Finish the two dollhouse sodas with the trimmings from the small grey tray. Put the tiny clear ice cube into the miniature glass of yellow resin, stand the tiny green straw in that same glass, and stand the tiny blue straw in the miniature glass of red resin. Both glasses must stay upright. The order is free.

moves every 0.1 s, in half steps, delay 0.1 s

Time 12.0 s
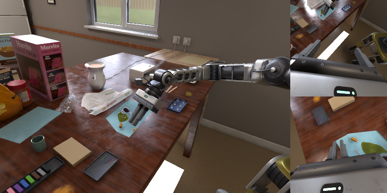C527 R493600381449572452432500573010e584565441 L541551282493562578599512499110e595561212

R465482445495482503500
R460494438495480505500
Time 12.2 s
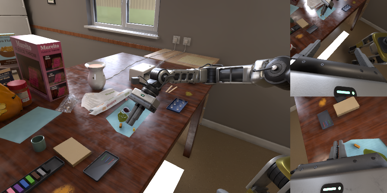C527 R489597375452570447427501568005e579569436 L541551282493562578599512499110e595561212

R458510438493480505500
R460520438493480505500
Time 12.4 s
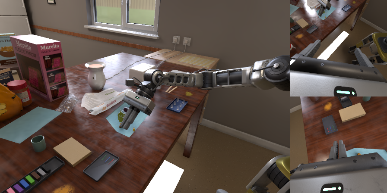C527 R485598368455568442421501562005e573573430 L541551282493562578599512499110e595561212

R467530445495482505500
R474534456495486505500
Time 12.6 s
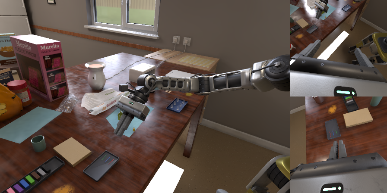C527 R481601361458566437417501556005e569577424 L541551282493562578599512499110e595561212

R482528471497490504500
R490520484
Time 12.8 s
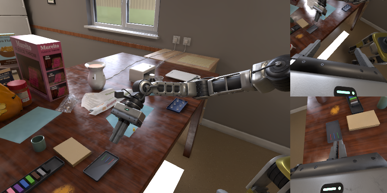C527 R479605358460565435415500552005e567579420 L541551282493562578599512499110e595561212

R495510493
R500504498498500500500
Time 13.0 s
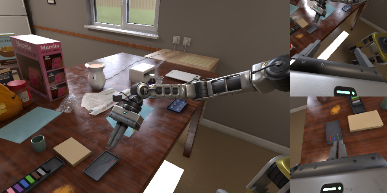C527 R478606357460565435414500552005e566579419 L541551282493562578599512499110e595561212

hold
R500500502500500500500
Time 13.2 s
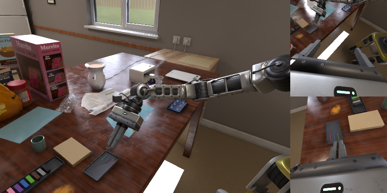C527 R478606357461564434414500552005e567579419 L541551282493562578599512499110e595561212

hold
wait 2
R497500495
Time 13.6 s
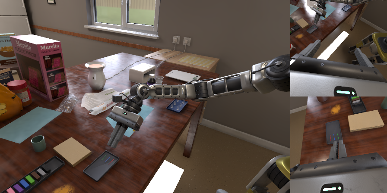C527 R478606357461564434414500552005e567579419 L541551282493562578599512499110e595561212

R494500487
R487502476
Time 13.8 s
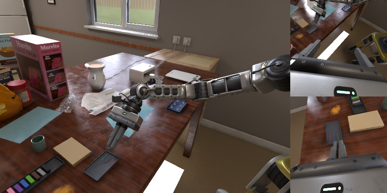C527 R478606356461564434414500552005e566579418 L541551282493562578599512499110e595561212

R480502469
R479502463
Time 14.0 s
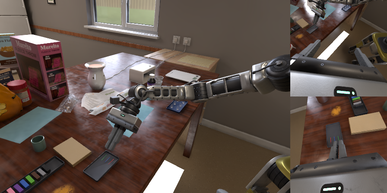C527 R476606352461564434414500552005e563580415 L541551282493562578599512499110e595561212

R479506465
R484508473
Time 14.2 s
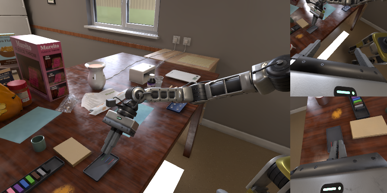C527 R473607348461564434414500552005e561580412 L541551282493562578599512499110e595561212

R490506484
R499508496
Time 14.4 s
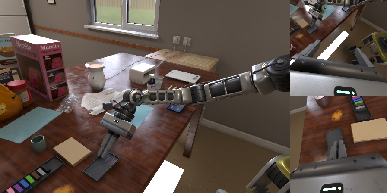C527 R472608346461564434414500552005e560580410 L541551282493562578599512499110e595561212

R503506507
R504504513
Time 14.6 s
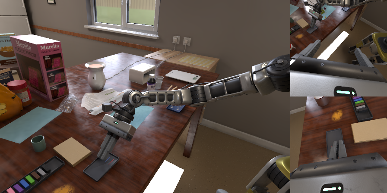C527 R473608347461564434414500552005e560580410 L541551282493562578599512499110e595561212

R506502513
R505504509
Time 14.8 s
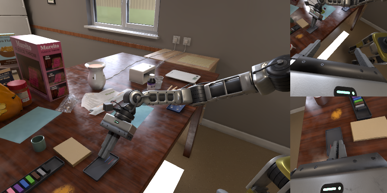C527 R473609348461564434414500552005e561581411 L541551282493562578599512499110e595561212

R503504508
R501504506
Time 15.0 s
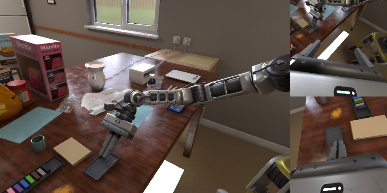C527 R473609349460564434414500552005e562581412 L541551282493562578599512499110e595561212

R502506502
R500508502
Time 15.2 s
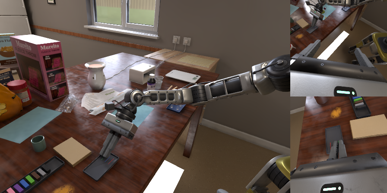C527 R474609349460564434414500552004e562581412 L541551282493562578599512499110e595561212

hold
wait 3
R500508500502500500497
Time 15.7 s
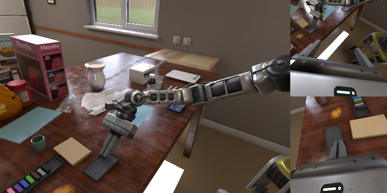C527 R474609349460564434414500552004e562581412 L541551282493562578599512499110e595561212

hold
hold
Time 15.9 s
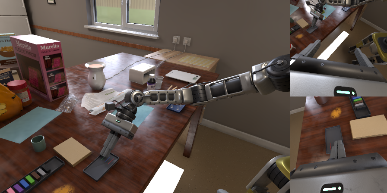C527 R473609349460564434414499552001e562581412 L541551282493562578599512499110e595561212

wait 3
R500504500
R502500502502498498500
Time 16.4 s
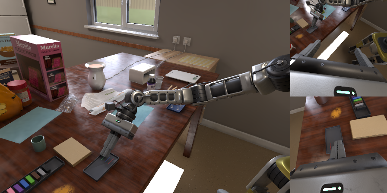C527 R473609349460564434414499552000e562581412 L541551282493562578599512499110e595561212

R503490505506496499500
R503478507512492500500
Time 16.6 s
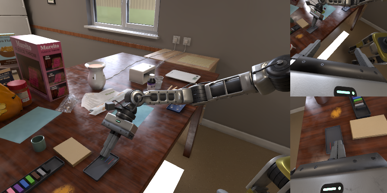C527 R474609349461565435414499551000e562580413 L541551282493562578599512499110e595561212

R505472509518488503500
R508474513522484501500
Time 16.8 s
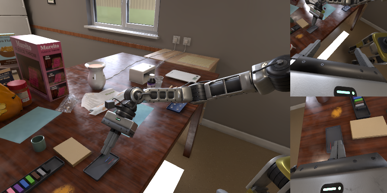C527 R474606350463568437412496548000e560577413 L541551282493562578599512499110e595561212

R510476518526480502500
R510480518530478502500
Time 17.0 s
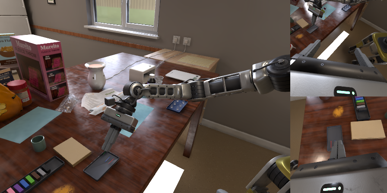C527 R475603352466573441409491541000e558574414 L541551282493562578599512499110e595561212

R513482520530478502500
R515484522530478502500
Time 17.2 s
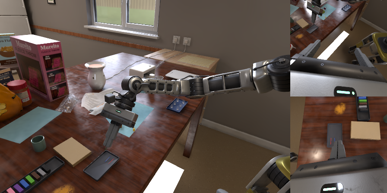C527 R476601354470579447406486532000e556571414 L541551282493562578599512499110e595561212

R515486524530478504500
R515486524528478504500
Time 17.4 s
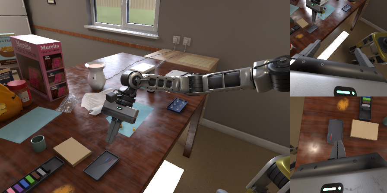C527 R478599357473585454404481522000e555568414 L541551282493562578599512499110e595561212

R516488527528478502500
R518490527530478502500
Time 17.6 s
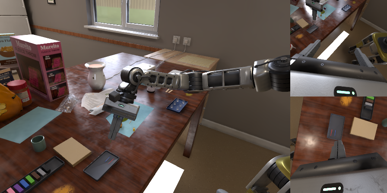C527 R479598360475589461403478511000e554566415 L541551282493562578599512499110e595561212

R520492529530478502500
R520492529530478502500
